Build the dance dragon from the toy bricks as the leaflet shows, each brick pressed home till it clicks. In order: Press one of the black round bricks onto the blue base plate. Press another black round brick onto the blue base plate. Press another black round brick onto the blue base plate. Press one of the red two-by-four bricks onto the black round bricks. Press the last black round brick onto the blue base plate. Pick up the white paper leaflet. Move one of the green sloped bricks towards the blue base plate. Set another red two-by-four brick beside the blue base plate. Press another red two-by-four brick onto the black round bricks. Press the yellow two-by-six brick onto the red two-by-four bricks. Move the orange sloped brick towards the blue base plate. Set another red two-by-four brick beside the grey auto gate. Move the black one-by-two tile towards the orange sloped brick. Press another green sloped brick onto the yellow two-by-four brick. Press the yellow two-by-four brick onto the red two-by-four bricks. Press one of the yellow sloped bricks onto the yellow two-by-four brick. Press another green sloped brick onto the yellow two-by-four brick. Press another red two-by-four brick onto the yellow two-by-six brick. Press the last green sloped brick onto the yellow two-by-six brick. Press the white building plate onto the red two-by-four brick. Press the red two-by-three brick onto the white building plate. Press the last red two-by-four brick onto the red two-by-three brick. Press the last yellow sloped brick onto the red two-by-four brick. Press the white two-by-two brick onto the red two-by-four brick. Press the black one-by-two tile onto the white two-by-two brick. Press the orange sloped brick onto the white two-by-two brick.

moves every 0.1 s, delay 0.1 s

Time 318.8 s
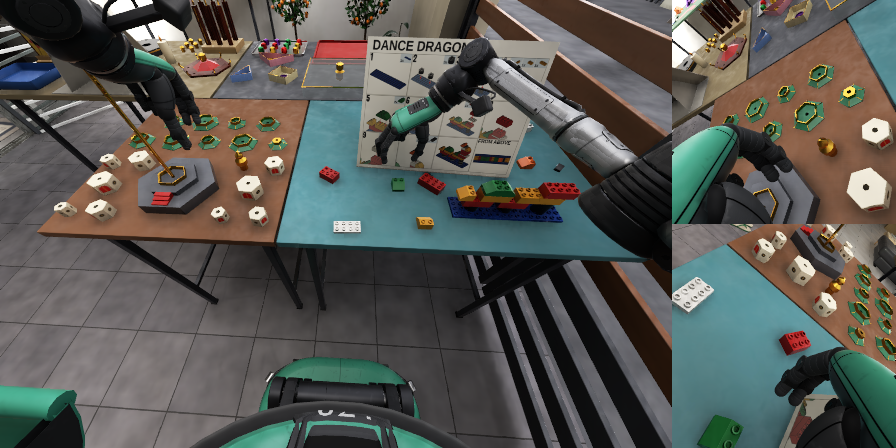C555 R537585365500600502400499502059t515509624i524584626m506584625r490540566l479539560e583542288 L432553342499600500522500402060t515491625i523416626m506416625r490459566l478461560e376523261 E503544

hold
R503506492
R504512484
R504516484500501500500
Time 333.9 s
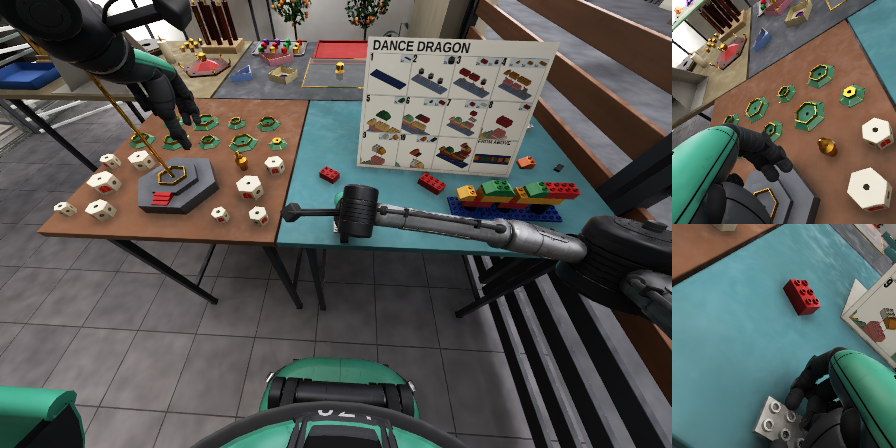C555 R502605326499600501501499600016t517525607i517567608m506544569r490540561l479539556e585558280 L432553342499600500522500402060t515491625i523416626m506416625r490459566l478461560e376523261 E503544

R518466502
R533468503500501500500t500512495i502487494m500501498r499501498l500501498
R545474504e537482482
R552481505t500513494i502486493r500501498e542481475
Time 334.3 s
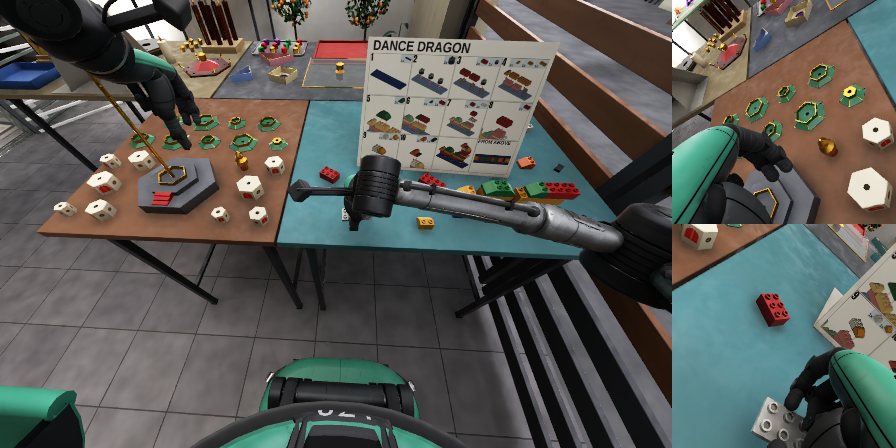C555 R511591327499600502502498600016t517525607i517566608m506544566r490541559l478541553e595552276 L432553342499600500522500402060t515491625i523416626m506416625r490459566l478461560e376523261 E503544

R555486505499501500500e542482469
R556489505t501514494i503485493m500500499l500500499e539483465
R556489505500501500500t501515493m500500498r500501499e535482463
R557489505500501500500e532481461
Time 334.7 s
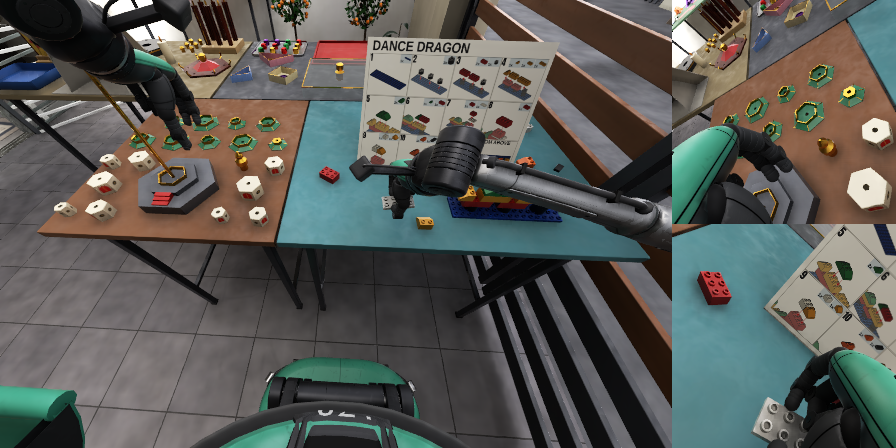C555 R534586329499600501503499600016t517525607i517566608m506545565r490542558l478541552e611545262 L432553342499600500522500402060t515491625i523416626m506416625r490459566l478461560e376523261 E503544

R557489505500501500500t501516493i503484492r500501499l500501499e527481461
R556490506e523480461
R556490505500501500500
R557489505
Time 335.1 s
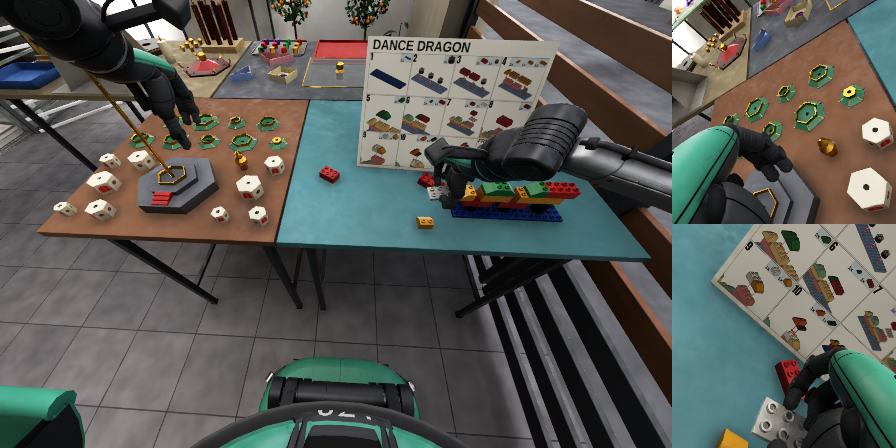C555 R557581331499600502504498600016t518525607i519566609m506545564r490543557l478542551e621537246 L432553342499600500522500402060t515491625i523416626m506416625r490459566l478461560e376523261 E503544

R559490505500502500500
R561489506
R562489506
R563489506500501500500
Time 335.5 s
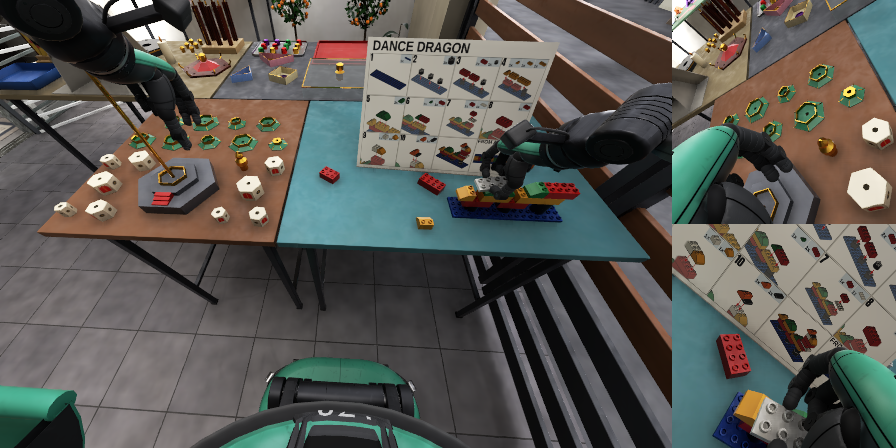C555 R582577333500600502506498600016t518525607i519566609m506545564r490543557l478542551e625530233 L432553342499600500522500402060t515491625i523416626m506416625r490459566l478461560e376523261 E503544

R564490506
R564492505500501500500
R562497505500501499500
R555504505500502499500
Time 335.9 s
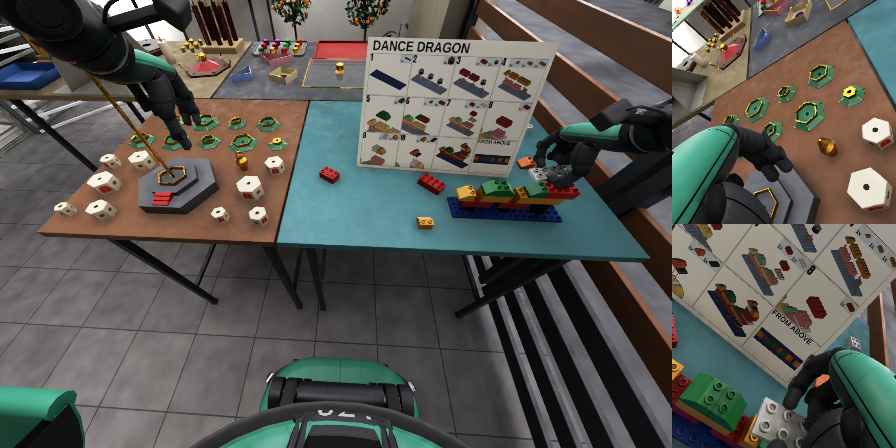C555 R609573335499600502507498600016t518525607i519566609m506545564r490543557l478542551e625527227 L432553342499600500522500402060t515491625i523416626m506416625r490459566l478461560e376523261 E503544

R539512504
R523515502
R510510500
hold
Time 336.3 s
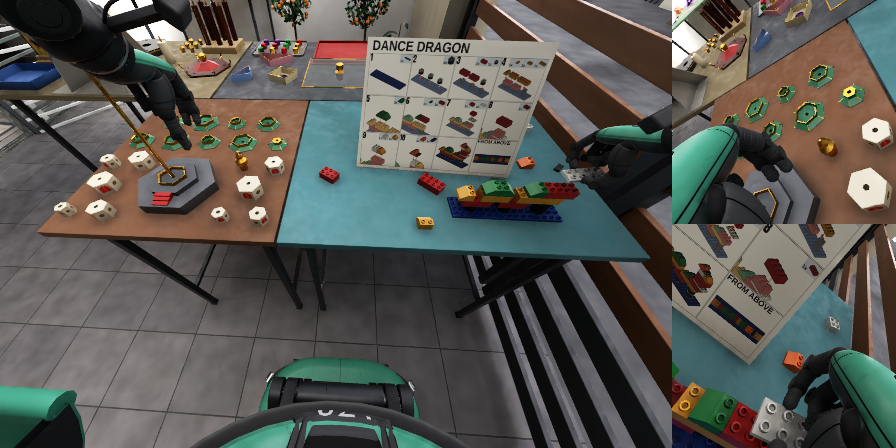C555 R623578336500600501508499600016t518525607i519566609m506545564r490543557l478542551e625528227 L432553342499600500522500402060t515491625i523416626m506416625r490459566l478461560e376523261 E503544

hold
hold
R503493500
R510490500
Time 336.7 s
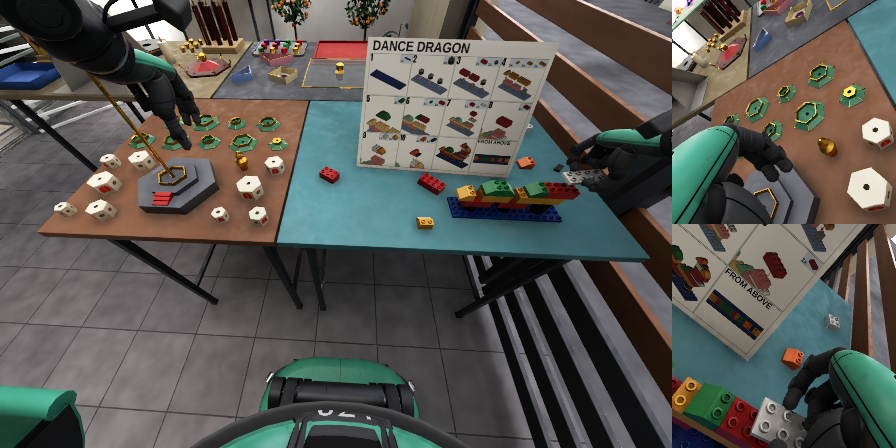C555 R624578336500600502508498600016t518525607i519566609m506545564r490543557l478542551e625528227 L432553342499600500522500402060t515491625i523416626m506416625r490459566l478461560e376523261 E503544

R524499499
R536515498
R544527497
R544532497
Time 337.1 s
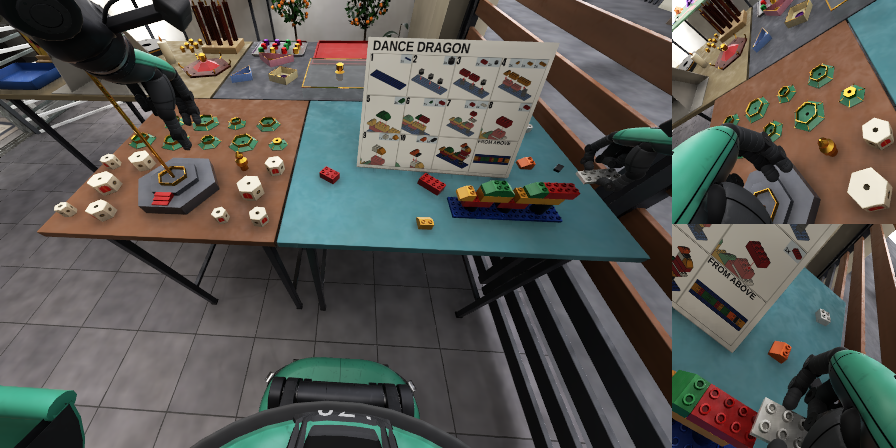C555 R635580336500600502508498600016t518525607i519566609m506545564r490543557l478542551e625528228 L432553342499600500522500402060t515491625i523416626m506416625r490459566l478461560e376523261 E503544

R537534498
R528535498
R516531499
R508523499
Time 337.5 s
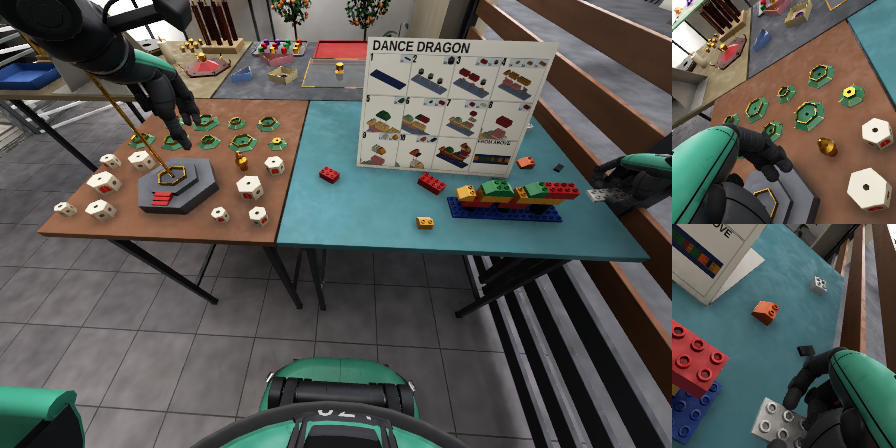C555 R649594335500600501508499600016t518525607i519566609m506545564r490543557l478542551e625532231 L432553342499600500522500402060t515491625i523416626m506416625r490459566l478461560e376523261 E503544

R502513500
hold
hold
hold
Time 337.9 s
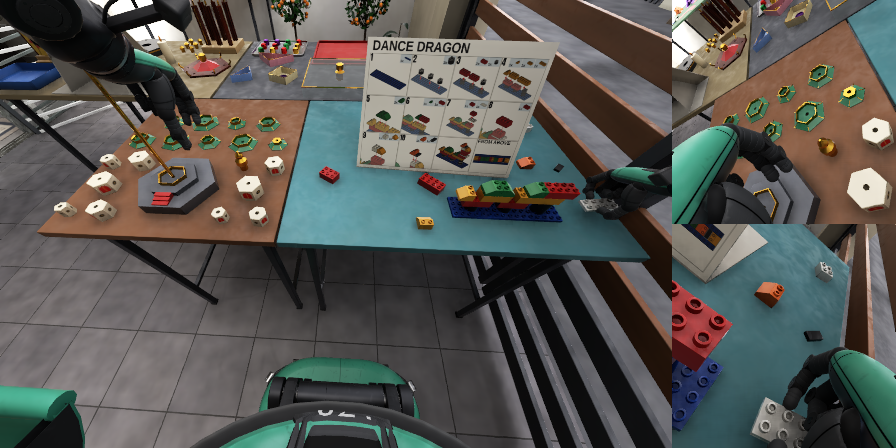C555 R650599335500600502508498600016t518525607i519566609m506545564r490543557l478542551e625533232 L432553342499600500522500402060t515491625i523416626m506416625r490459566l478461560e376523261 E503544

R500504499
R501509498
R501512498
R500511499
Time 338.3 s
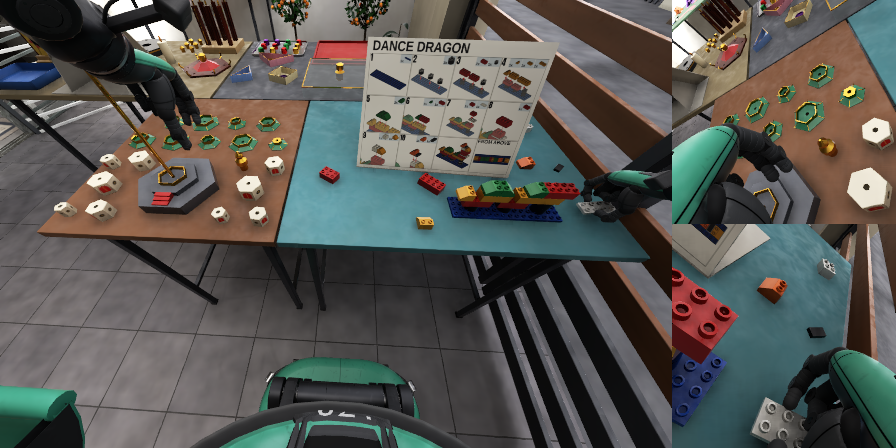C555 R650602335501600502508498600016t518525607i519566609m506545564r490543557l478542551e625534232 L432553342499600500522500402060t515491625i523416626m506416625r490459566l478461560e376523261 E503544

R500508500
R500505500
R500503500
R499502500
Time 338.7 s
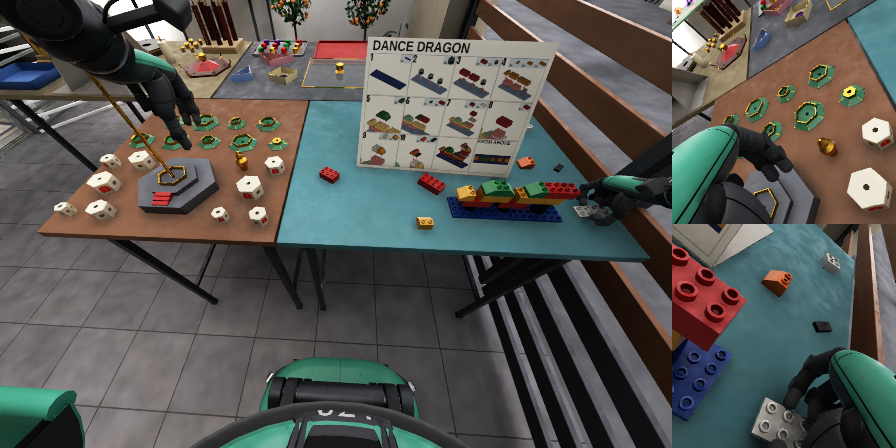C555 R650605335500600502509498600016t518525607i519566609m506545564r490543557l478542551e624535233 L432553342499600500522500402060t515491625i523416626m506416625r490459566l478461560e376523261 E503544

R500501500
hold
hold
hold
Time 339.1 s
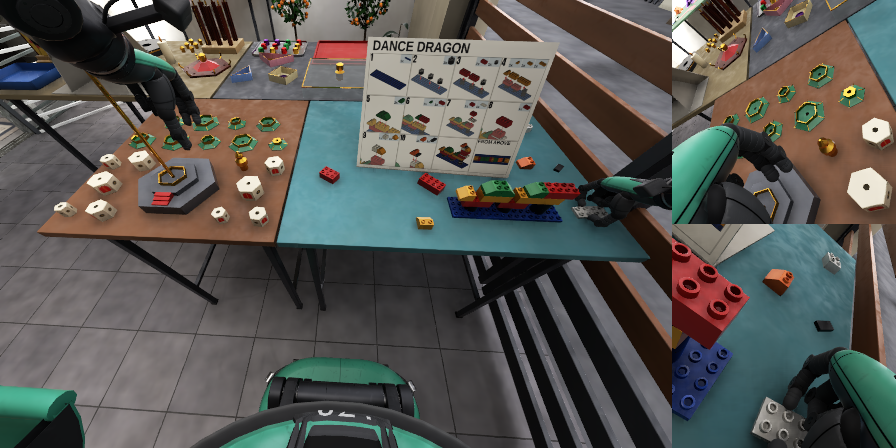C555 R650605335500600502509498600016t518525607i519566609m506545564r490543557l478542551e624535233 L432553342499600500522500402060t515491625i523416626m506416625r490459566l478461560e376523261 E503544

R500501500
R500502500
R500503500
hold
hold
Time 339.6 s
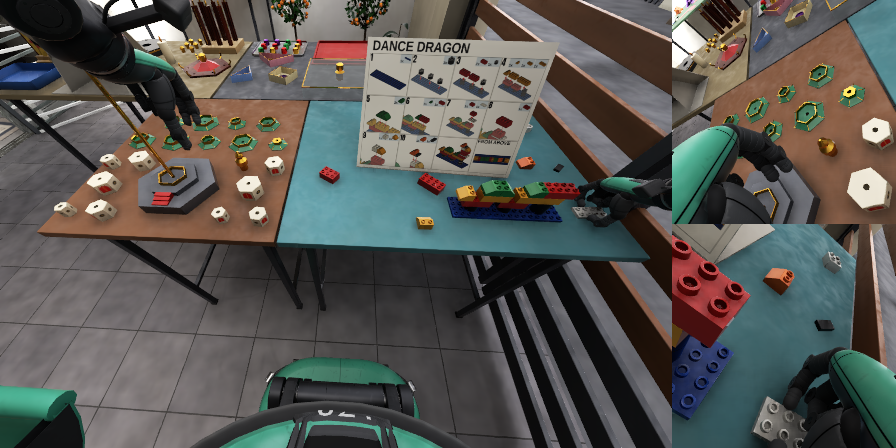C555 R650606335500600502508498600016t517525607i519566609m506545564r490543557l478542551e624535233 L432553342499600500522500402060t515491625i523416626m506416625r490459566l478461560e376523261 E503544

hold
R500499500
R500495500
R500484500
